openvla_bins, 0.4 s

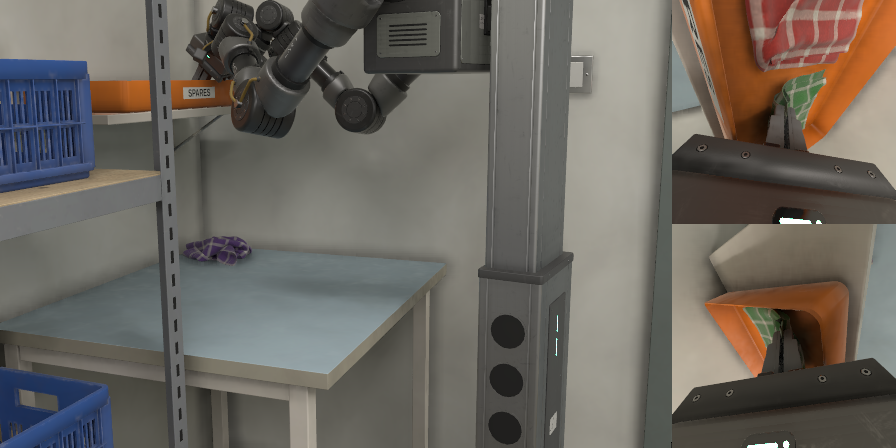R -277 -335 1891, -64 72 27, 70 69 -19, 3. L -322 -311 1795, -48 64 59, -70 -69 18, 3. Base. Camera 1236, -1 -98 -18

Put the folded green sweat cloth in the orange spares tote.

128 127 128 128 128 128 34 128 127 128 128 128 128 35 128 128 128
